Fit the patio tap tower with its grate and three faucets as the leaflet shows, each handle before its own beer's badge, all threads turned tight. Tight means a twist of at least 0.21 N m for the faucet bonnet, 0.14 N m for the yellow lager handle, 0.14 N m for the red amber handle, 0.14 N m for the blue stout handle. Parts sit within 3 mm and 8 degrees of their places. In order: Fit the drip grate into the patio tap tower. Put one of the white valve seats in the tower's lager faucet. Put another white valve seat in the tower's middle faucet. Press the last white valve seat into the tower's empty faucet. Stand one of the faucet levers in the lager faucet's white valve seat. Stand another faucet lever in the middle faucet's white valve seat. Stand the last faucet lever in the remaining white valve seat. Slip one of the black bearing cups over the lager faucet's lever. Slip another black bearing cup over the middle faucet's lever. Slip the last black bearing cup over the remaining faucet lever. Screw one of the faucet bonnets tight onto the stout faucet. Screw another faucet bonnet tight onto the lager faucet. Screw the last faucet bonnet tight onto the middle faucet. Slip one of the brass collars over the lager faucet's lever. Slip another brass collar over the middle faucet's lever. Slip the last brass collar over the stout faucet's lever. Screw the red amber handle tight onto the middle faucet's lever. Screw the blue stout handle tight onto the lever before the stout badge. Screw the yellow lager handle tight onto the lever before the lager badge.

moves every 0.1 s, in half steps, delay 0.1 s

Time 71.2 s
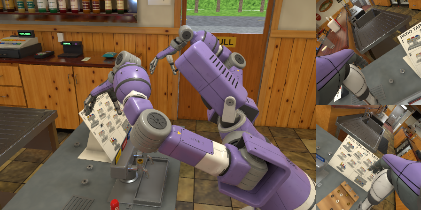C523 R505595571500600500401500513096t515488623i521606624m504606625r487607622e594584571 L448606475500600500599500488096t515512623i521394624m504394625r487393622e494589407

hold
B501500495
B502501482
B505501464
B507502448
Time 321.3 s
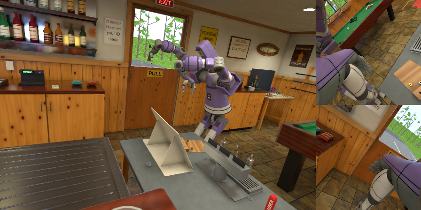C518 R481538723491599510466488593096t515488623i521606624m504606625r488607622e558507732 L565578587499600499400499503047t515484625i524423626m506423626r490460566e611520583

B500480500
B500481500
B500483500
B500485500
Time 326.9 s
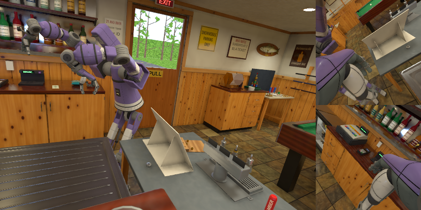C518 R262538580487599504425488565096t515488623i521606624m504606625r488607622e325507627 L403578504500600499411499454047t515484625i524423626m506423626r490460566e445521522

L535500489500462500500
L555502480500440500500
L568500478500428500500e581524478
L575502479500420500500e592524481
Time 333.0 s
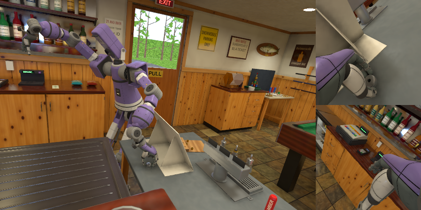C518 R262538581487599504425488565096t515488623i521606624m504606625r488607622e325507627 L503670472499600500401499484032t515478625i524431626m506431626r490460566e498573521

Lt500494500i500507500m500506500
Lt500499499i500502499m500506499
Lt500492498i499505498m500503498
Lt501483495i498508497m500505497r500500497
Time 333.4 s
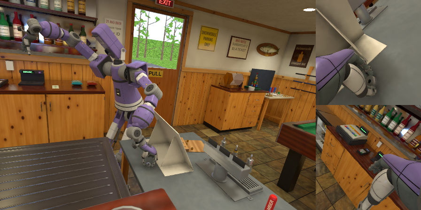C518 R263538581487599504425488565096t515488623i521606624m504606625r488607622e325507627 L503670472499600500401499484026t515477625i524436626m506436626r490460566e498572521

Lt502479495i498509498m500506497
Lt502481495m500507497r500500497
L500494500i499510497m500508497r500500497
L500486500
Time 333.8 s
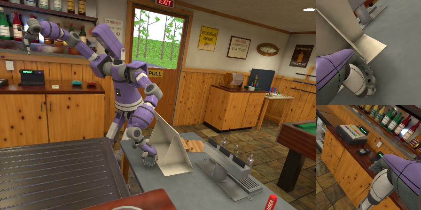C518 R262538581487599504425488565096t515488623i521606624m504606625r488607622e325507627 L503670472499600500401499484024t515474624i524436626m506435625r490460562e498573521

L500476500r500500497
L500470500
L500474500r500499497
L500486500
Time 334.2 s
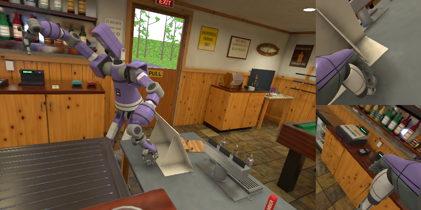C518 R262538581487599504425488565096t515488623i521606624m504606625r488607622e325507627 L503665472499600500401499484024t515474624i525436626m506435625r490460559e500570521

hold
Lr500499499
hold
L497486499502502499500
L495460498500506500500r500499499
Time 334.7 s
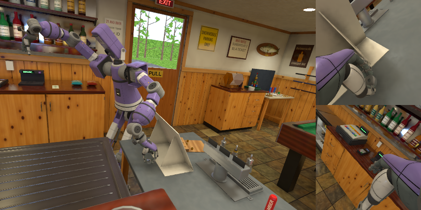C518 R263538581487599504425487565096t515488623i521606624m504606625r488607622e325507627 L503664472499600500401499484024t515474624i525436626m506435625r490458557e501569522

L486426499500512500500
L476402501500520500500
L461384503500526500500t502481495i498511497m500509497
L452382507500530500500t502480494m500509496
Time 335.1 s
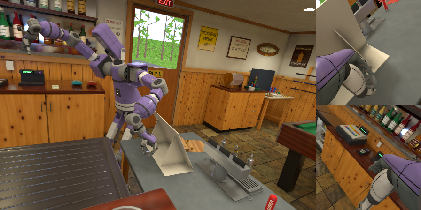C518 R263538581487599504425488565096t515488623i521606624m504606625r488607622e325507627 L499648472500600500400500494024t515474624i525436626m506435625r490457556e507564525

L439386512500534500500
L428392518500538500500i497511496
L419398522499540498500
L415408527499540498500
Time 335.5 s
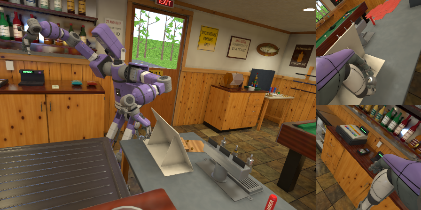C518 R263538581487599504425487565096t515488623i521606624m504606625r488607622e325507627 L487625475500600499402500519024t515474624i524436626m506435625r490457556e514559530

L406416532500542500500
L399422535500542500500e476476481
L394430540502542499500e465470473
L391438542502542499500
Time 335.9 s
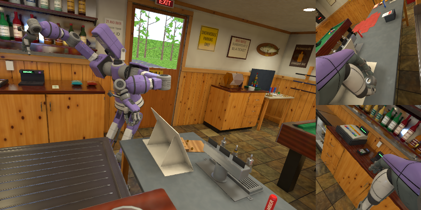C518 R263538581487599504425487565096t515488623i521606624m504606625r488607622e325507627 L468608482500600498411501546024t515474624i523436625m506435625r490457556e513555529

L390448544503540501500
L386452544501540502500
L382462546500540500500e429450465
L380470547500540500500e419426470
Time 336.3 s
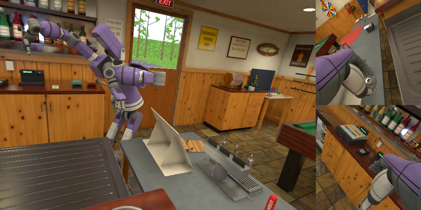C518 R263538581487599504425487565096t515488623i521606624m504606625r488607622e325508627 L445598491500600498428501570023t515474624i523436625m506435625r490457556e503550522

Re502496499 L385474547501536502500e415422479
L387480548501534502500e409430487
L401488543501530502500e417446492
L424490531499522503500e437464497
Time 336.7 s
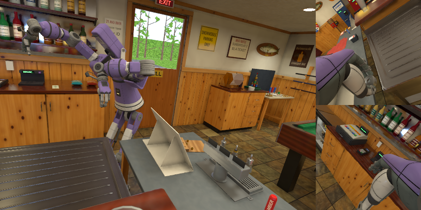C518 R262538581487599504425487565096t515488623i521606624m504606625r488607622e325507627 L421593501499600498448502586024t515474624i523436625m506435625r490457556e484535517

L452498521501514502500
L480498508
hold
hold
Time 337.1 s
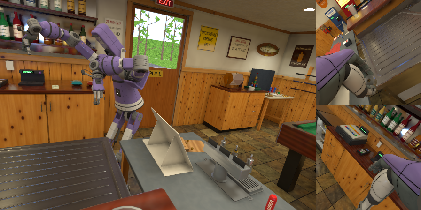C518 R262538581487599504425488565096t515488623i521606624m504606625r488607622e325507627 L413592504499600498456501590024t515474624i523436625m506435625r490457556e475530517

hold
hold
hold
L499500498
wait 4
B496502499
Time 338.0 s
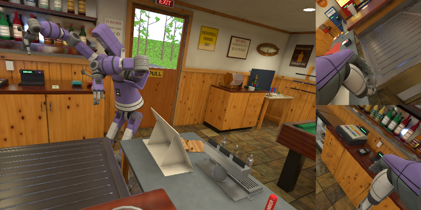C518 R262538581487599504425488565096t515488623i521606624m504606625r488607622e325507627 L413593504498600498456501590024t515474624i523436625m506435625r490457556e475530517

B491504497
B485507494
B480509492
B474511491
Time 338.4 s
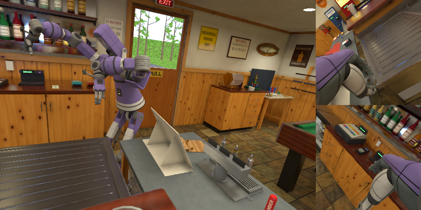C518 R266538585487599504426488566096t515488623i521606624m504606625r488607622e328507629 L415593506498600498457501590024t515474624i523436625m506435625r490457556e477530518

B470513490
B465515488
B461518485
B456520484
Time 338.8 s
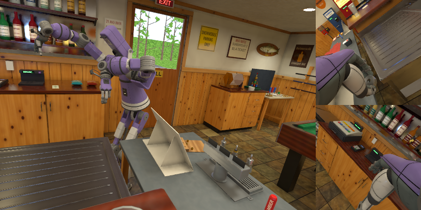C518 R276538597487599505428488568096t515488623i521606624m504606625r488607622e339507639 L423593514498600498459501591024t515474624i523436625m506435625r490457556e485530524

B453521483
Li499511497m499508498 B449523481
B446525480
B442526479
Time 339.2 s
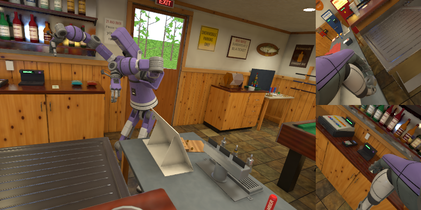C518 R294538617487599505431488572096t515488623i521606624m504606625r488607622e358507655 L436593526498600498464501593024t515474624i524436626m506435625r490457556e498530532

B438528478
B436529477
B435530476
B433531475
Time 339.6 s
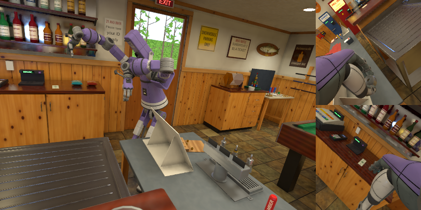C518 R318538640488599506436488576096t515488623i521606624m504606625r488607622e383507673 L454592540498600498470501595024t515474624i524436626m505435626r490457556e515530542

B430532474
B430532475
B427533474
B427534473
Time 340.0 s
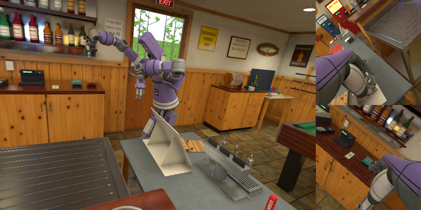C518 R345538663488599507441488580096t515488623i521606624m504606625r488607622e413507692 L474593555498600499477501597024t515474624i524436626m505435626r490457556e535530552

B426534473
B427534473
B429532474
B429532474
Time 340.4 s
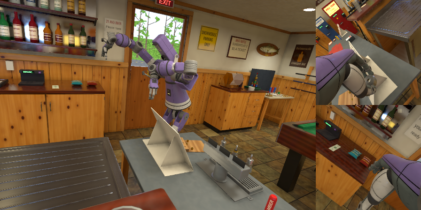C518 R377538686489599508448488584096t515488623i521606624m504606625r488607622e446507709 L497592568498600499485501599024t515474624i524436626m505435626r490457556e557530560

B430532475
B434531476
B435530476
B437529477
